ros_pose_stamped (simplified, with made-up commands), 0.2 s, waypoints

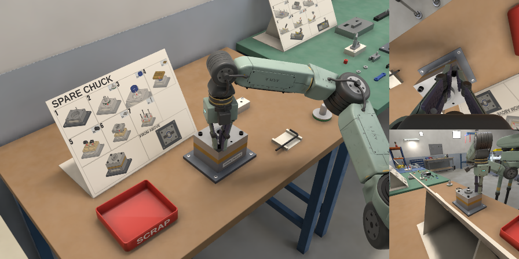R 706 99 117, 0 0 -100, 47 88 0, 10. Base. Camera 81 730 880, 59 -51 -63, -66 -75 -1
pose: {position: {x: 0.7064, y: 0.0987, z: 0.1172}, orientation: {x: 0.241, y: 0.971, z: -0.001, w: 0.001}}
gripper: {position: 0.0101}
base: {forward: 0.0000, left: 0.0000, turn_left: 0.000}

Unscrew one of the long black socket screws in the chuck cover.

pose: {position: {x: 0.7072, y: 0.0995, z: 0.1172}, orientation: {x: -0.018, y: 1.000, z: -0.001, w: 0.001}}
gripper: {position: 0.0000}
base: {forward: 0.0001, left: -0.0001, turn_left: 0.000}
